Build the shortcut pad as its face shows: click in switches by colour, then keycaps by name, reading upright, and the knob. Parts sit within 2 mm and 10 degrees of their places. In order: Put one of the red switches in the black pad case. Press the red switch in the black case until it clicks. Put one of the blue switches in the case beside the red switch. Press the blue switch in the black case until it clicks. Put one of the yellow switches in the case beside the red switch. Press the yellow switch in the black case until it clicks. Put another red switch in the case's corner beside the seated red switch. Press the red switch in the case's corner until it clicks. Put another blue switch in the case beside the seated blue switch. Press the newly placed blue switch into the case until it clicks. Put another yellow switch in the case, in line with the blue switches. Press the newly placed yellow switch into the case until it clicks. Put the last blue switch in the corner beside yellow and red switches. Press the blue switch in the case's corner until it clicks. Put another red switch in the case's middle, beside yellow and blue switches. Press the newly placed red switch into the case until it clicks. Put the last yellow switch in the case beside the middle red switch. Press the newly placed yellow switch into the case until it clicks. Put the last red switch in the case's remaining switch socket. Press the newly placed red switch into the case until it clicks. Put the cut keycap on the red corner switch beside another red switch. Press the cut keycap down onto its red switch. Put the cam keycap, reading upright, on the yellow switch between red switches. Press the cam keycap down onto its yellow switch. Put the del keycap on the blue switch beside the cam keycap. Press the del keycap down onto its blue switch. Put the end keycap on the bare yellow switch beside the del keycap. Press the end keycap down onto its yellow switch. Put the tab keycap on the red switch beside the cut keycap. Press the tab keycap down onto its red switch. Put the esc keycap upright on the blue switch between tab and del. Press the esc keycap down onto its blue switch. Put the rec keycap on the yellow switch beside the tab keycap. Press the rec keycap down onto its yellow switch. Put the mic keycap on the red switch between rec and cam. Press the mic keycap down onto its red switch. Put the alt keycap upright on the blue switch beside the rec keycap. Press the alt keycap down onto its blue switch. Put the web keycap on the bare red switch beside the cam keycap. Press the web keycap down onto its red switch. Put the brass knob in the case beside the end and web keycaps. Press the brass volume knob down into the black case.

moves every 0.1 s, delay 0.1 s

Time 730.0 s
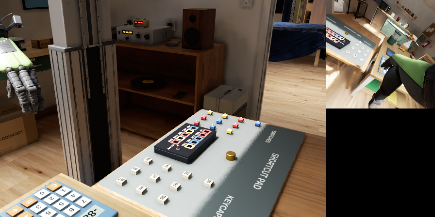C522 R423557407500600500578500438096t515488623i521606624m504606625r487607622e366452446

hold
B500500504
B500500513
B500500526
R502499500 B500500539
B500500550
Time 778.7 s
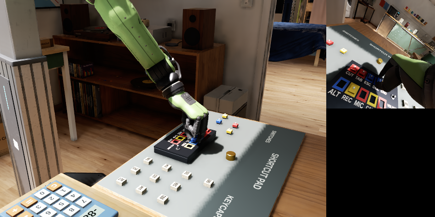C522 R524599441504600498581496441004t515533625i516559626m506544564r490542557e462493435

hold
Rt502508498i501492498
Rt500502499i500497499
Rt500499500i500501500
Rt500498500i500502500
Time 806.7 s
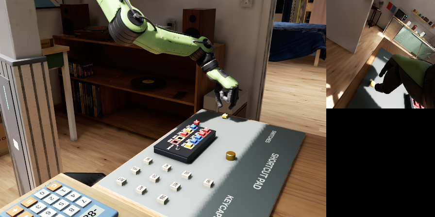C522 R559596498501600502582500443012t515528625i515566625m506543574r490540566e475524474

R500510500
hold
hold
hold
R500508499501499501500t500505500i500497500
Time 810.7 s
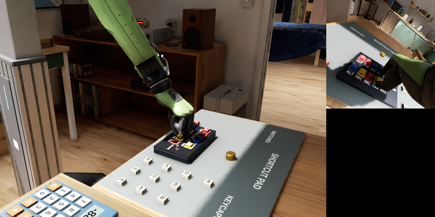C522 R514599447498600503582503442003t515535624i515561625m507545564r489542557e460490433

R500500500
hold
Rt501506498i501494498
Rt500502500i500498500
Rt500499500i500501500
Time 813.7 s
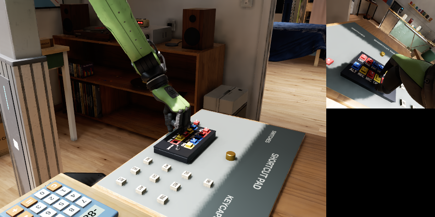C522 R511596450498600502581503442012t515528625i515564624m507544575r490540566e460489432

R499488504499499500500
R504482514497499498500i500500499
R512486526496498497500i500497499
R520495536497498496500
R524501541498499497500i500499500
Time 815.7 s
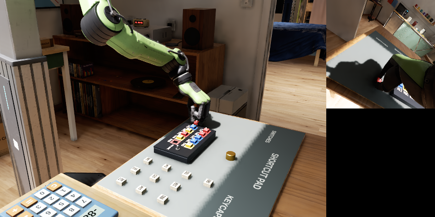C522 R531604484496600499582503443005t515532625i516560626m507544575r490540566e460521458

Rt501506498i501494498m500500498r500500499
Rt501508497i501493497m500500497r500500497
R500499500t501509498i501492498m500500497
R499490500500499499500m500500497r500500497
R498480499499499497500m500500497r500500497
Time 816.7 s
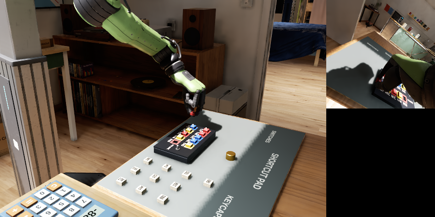C522 R526592473503600496583495445004t515533625i516559626m507544568r490540559e461507443

R478500456499500502500
R478501457499500503500m500500498r500501499
R479502458500501504500
R481504462500502504500
R484508468501502504500
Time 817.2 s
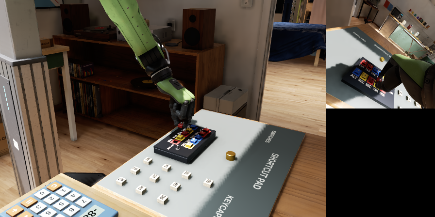C522 R514592449499600495583498444004t515533625i516559626m507545564r490542557e464486433

R490513480502501503500
R494515490503500502500
R498509498
R499503500
hold
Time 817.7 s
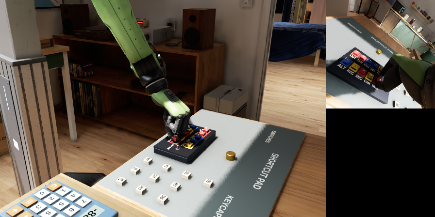C522 R510597442495600499583503444004t515533625i516559626m507545564r490542557e461486431

hold
hold
hold
hold
R501500500
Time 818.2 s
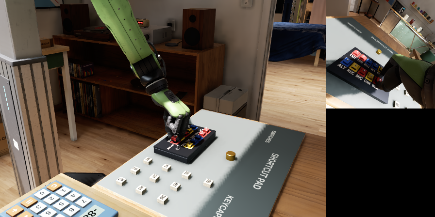C522 R510597442495600499582503444004t515533625i516559626m507545564r490542557e461486431

R502501499499500500500i502491497
R501503499
R500504500
hold
hold
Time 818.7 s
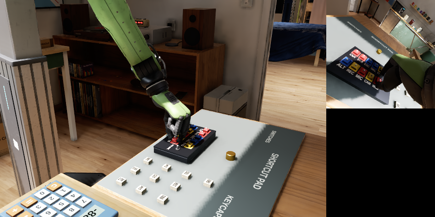C522 R511599442495600498582503443004t515533625i516559626m507545564r490542557e460488432

hold
R500501500t500504499i500496499
Rt501500500i500499500
Rt500499500i500502500
Rt500498500i500503500
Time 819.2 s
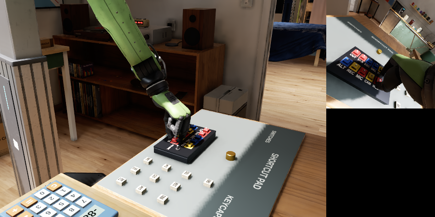C522 R511599442495600498582503444006t515531625i516559626m507545564r490542557e459489432

Rt500497500i500504500
R500500500t500495500i499508500m500500502r500499502
Ri499508500m500498504r500499505
Rt500499499i498507499m500497505r500499506
Rm500498504r500499506
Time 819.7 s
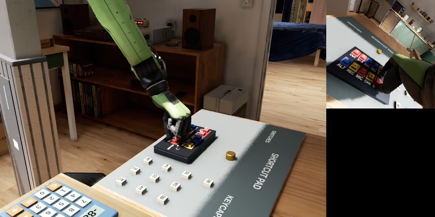C522 R511599442495600498582503444014t515526625i516567626m507543567r490541561e460489432

Ri499500500m500500502
R500497500i500498500m500500502
R499492500i500497500m500500502
R497489502r500500501
R493489505m499501502
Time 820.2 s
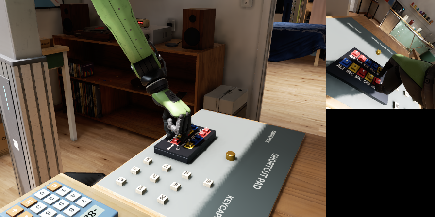C522 R510597442495600498583503444012t515527624i515567625m507542571r490540565e461486432

R491493507500500501500i500499500
R491498507
R493503504500501501500m500501502
R496507501
R498510498
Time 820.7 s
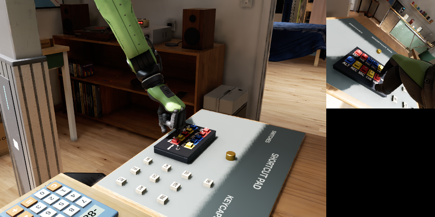C522 R507595444494600498582504443013t515527624i515567625m506543573r490540566e462483431

R498511498
R497512498501500501500i500500501
hold
hold
Ri500502502
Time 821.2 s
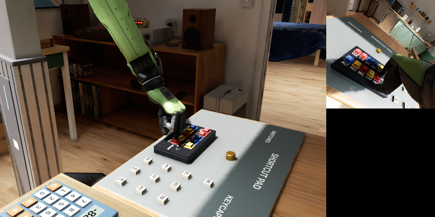C522 R507596444495600497582503442012t515527624i515564624m506543574r490540566e460486431

hold
R495507500t500499500i499505502
R495500500
R495491499499500501500i500505502
R496480499494502499500i500504501
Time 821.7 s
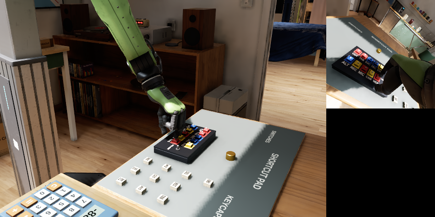C522 R507596444494600497582503443014t515527624i515567626m506543574r490540566e461485431

R497479501493502498500i500500499
R497489502i500498499
hold
hold
hold
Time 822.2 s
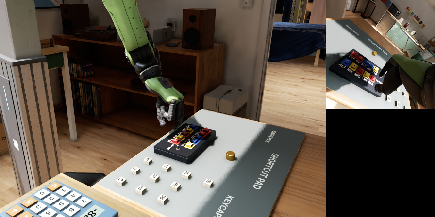C522 R506589444496599490581498441014t515526624i515567626m506543574r490540566e466479431

R500500500
B500500499
B500500490
B500500474
R499500499 B500500456
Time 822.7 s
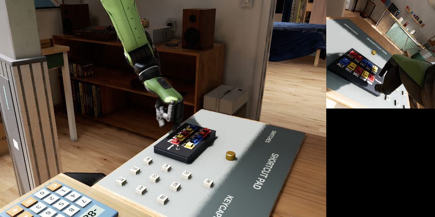C522 R504589442495599490580498440014t515526624i515567626m506543574r490540566e465479430

B500500443
R499499499 B500500436
B500500436
B500500442
B500500453
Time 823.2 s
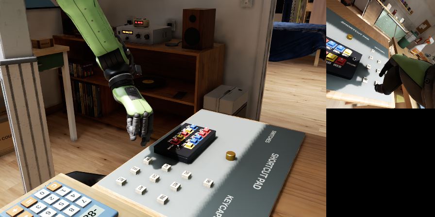C522 R483589419493599492564498424014t515526624i515567626m506543574r490540566e444478417

B500500468
R501500501 B500500486
hold
R501500501
hold
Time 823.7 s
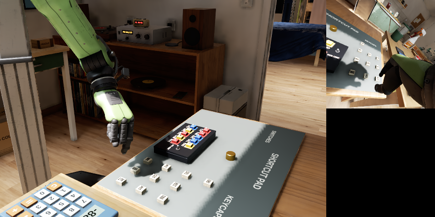C522 R475589412493599492558498419014t515526624i515567626m506543574r490540566e433479413

hold
hold
R511503496499496500500
R523507491499492501500
R532511487501488500500
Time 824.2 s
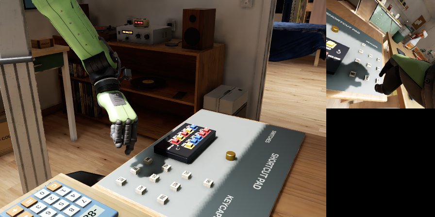C522 R478590411493599491562498421014t515526624i515567626m506543574r490540566e433480413

R536513485503485500500
R535513486504485499500
R530514488503486498500
R520516492503489498500
R511515496502492498500
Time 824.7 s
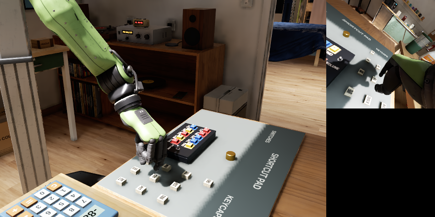C522 R494598404496600495580500440014t515526624i515567626m506543574r490540566e434488416

R505509499501496499500
R503503500
hold
hold
R500507499t500503500i500495500
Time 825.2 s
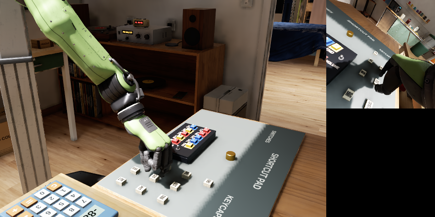C522 R496601404497600497583501444014t515526624i515567626m506543574r490540566e432494419

R500514498500501499500t500504500
R500511499i500494500
R501504500t500503501i500494500
Rt500503500i501494500
Rt501500500i500498499
